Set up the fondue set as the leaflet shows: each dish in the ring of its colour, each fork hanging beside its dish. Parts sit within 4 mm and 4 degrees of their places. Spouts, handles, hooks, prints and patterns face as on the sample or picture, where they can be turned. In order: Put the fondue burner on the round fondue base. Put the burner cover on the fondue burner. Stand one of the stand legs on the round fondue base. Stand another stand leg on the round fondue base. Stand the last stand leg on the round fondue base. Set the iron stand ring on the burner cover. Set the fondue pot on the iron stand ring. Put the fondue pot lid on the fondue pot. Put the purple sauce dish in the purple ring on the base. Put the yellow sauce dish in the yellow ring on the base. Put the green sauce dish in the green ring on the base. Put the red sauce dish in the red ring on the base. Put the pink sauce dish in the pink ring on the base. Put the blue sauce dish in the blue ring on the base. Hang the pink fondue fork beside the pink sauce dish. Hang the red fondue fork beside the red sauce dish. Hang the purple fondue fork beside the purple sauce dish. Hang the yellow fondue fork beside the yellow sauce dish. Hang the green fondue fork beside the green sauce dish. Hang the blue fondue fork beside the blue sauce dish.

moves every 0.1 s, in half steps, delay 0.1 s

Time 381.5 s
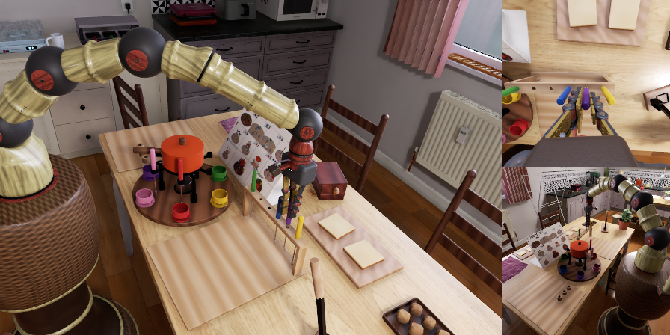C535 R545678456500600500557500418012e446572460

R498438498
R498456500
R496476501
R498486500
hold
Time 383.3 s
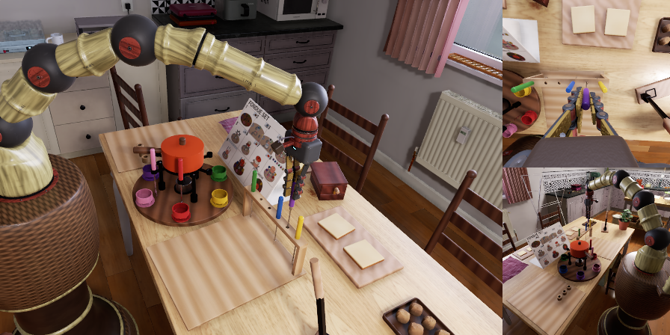C535 R545662456500600500557500418012e443567460

R494420501
R489400506
R478390514500502500500
R464396523500504500500
R446408537500506500500
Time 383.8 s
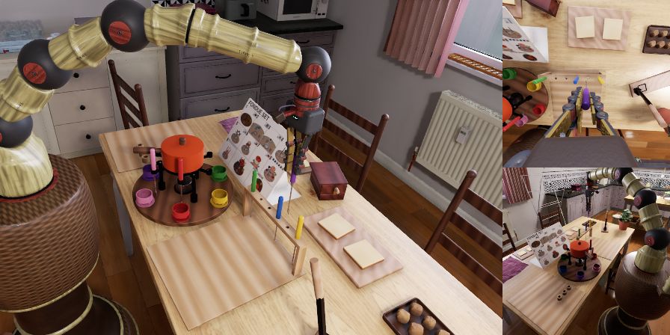C535 R543639458500600500557500418012e438559461

R432420547500508500500
R419440556500508502500
R414458561500508502500
R410478564500510502500
R409488566500510502500
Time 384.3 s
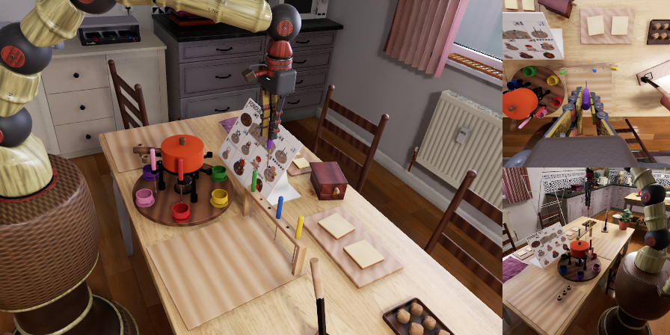C535 R524623472501600499551499414012e420542467

R407492566500510502500
R405492567502510502500
R405494567502510502500
R406496564500510502500
R407496566500510502500
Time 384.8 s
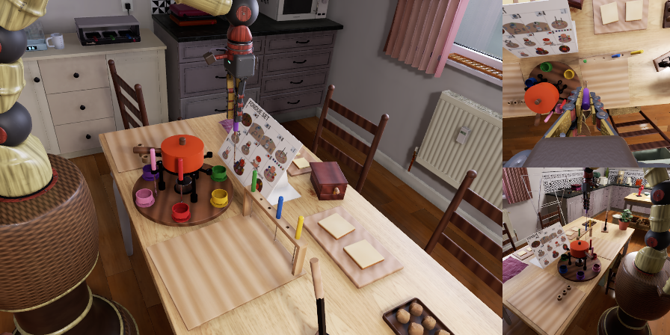C535 R499622490501600500542499409012e400530472

R407496566500510502500
R407494566502510502500
R407494566502510502500
R407494566500510502500
R407496566500510502500
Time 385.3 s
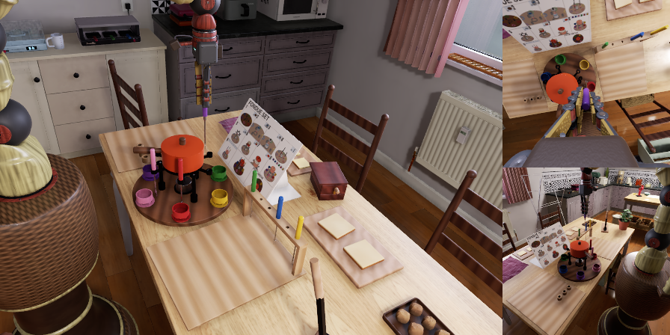C535 R475622508501600500534499406012e381524474

R407496566502510502500
R407496566502510502500
R407496566500510502500
R409502566500510502500
R411510566502510502500
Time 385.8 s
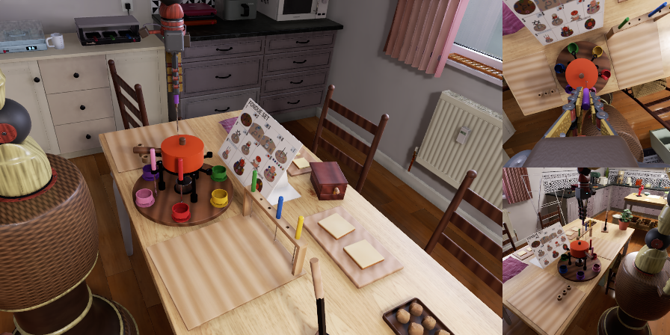C535 R451621526501600499525499403012e367521473

R412518563502510502500
R423536555502508502500
R439554544502506502500
R466572525
R489582506
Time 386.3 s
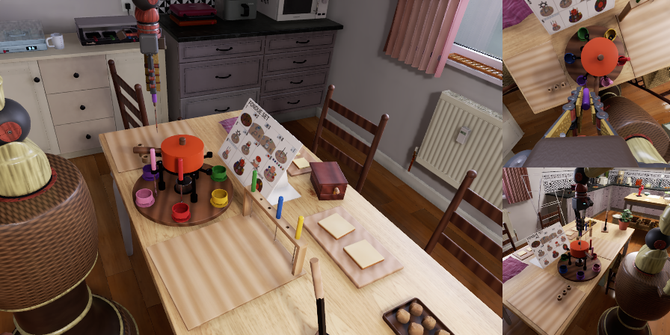C535 R432629540501600499518499402012e361521473

R500574498
R501556496
R500530498
R500512498
R499502496
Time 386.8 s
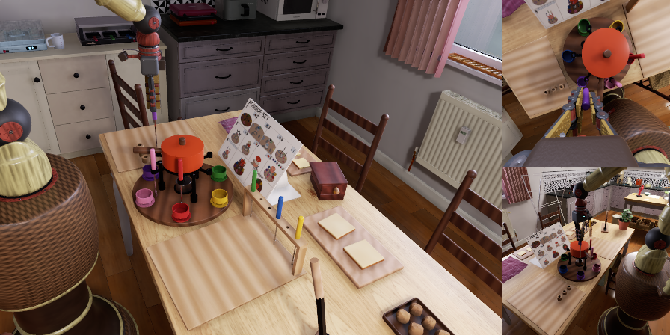C535 R431647541500600500517500402012e366524478

hold
hold
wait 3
R501496496
R503496495
hold
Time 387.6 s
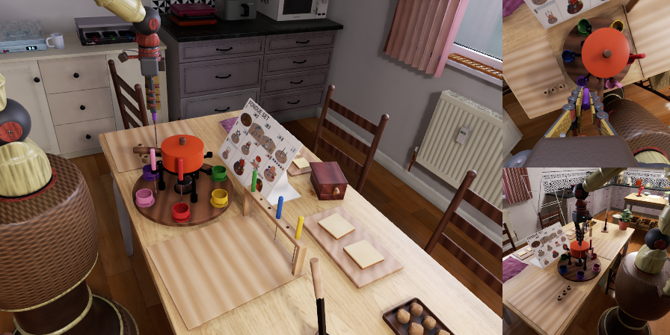C535 R431647541500600500517500402012e366524478

hold
R500498498
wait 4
R500504498
R498512500
R498518500
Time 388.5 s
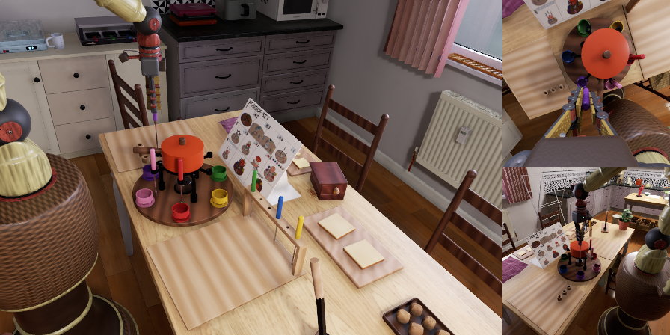C535 R431648541500600500517500402012e367524478

R500520498
R499524496
R499528496
R499544496
R500562498
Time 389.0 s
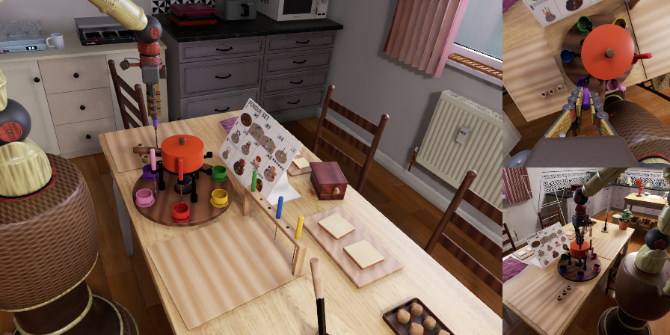C535 R431655541500600500517500402012e369525481

R500580498
R502584498
R501572496
R499552496
R497528496
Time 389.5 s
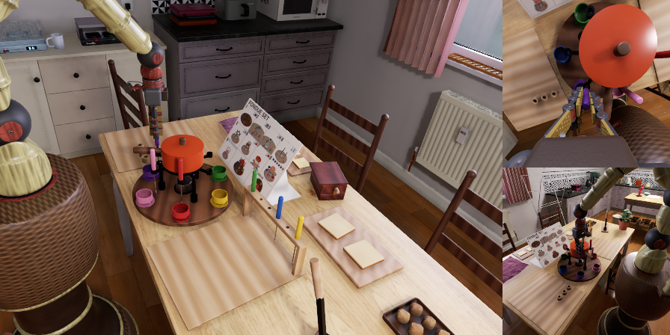C535 R431675541500600500517500402012e378531489

R497512496
R500502498
hold
hold
hold
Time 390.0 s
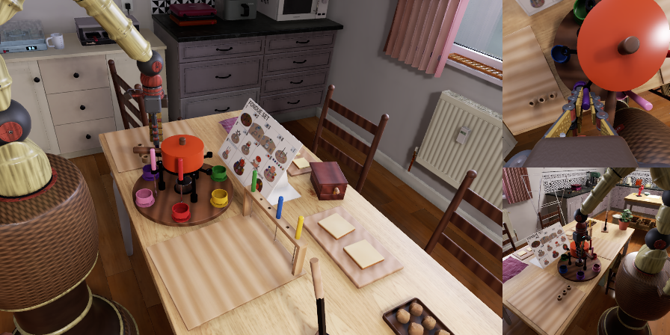C535 R431679541500600500518500402012e380533491

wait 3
R502498498
R502502498
R502504498
R500504498
hold
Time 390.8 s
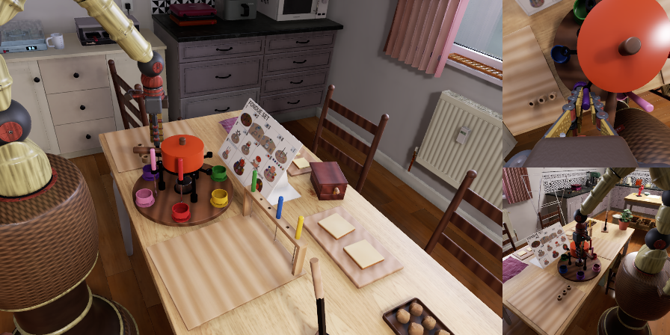C535 R432680541500600500518500402012e380533492

hold
R499498496500500500513
hold
hold
R500498498
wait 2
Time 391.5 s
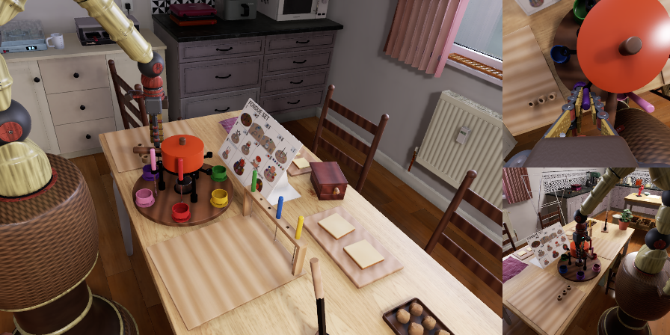C535 R432680541500600500517500402016e381533492

hold
hold
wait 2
R500488498
R500476498
R500452498
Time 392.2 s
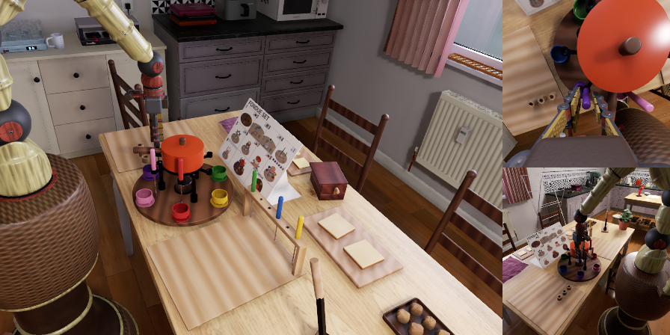C535 R432679541500600500517500402025e380533492

R499428496
R501404496
R503392495
R507386493
R509386492
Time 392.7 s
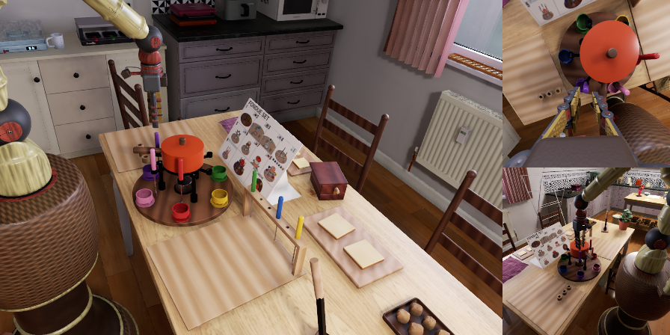C535 R432657540501600500518500402025e371527483

R512386490
R517392485498500500509
R528404476
R537422469
R547458459
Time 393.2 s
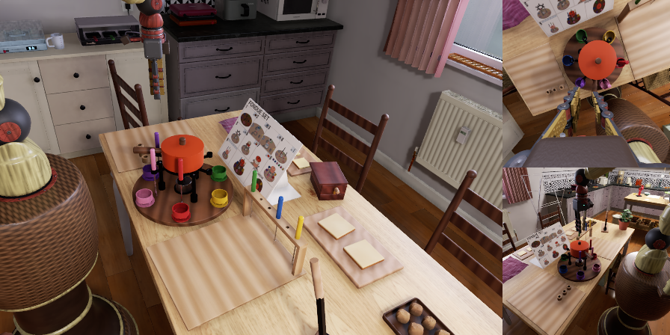C535 R437630537501600500518500402025e363522474

R558494450
R572518442500498500500
R581524434
R582526428500498500500
R582524428
